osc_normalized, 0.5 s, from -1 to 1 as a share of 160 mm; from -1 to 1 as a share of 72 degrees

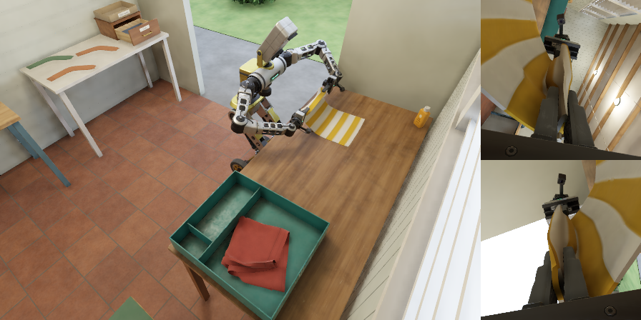R 406 -100 128, -3 100 1, -12 0 -99, 8. L 401 127 128, 1 -100 0, 13 0 99, 8. Base. Camera 944 -1368 1180, -44 51 -74, 79 61 -5

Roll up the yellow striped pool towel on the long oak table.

[0.036, 0.000, 0.000, -0.009, 0.288, 0.000, 0.87, 0.037, 0.000, 0.002, -0.007, 0.287, 0.002, 0.88, 0.000, 0.000, 0.000]
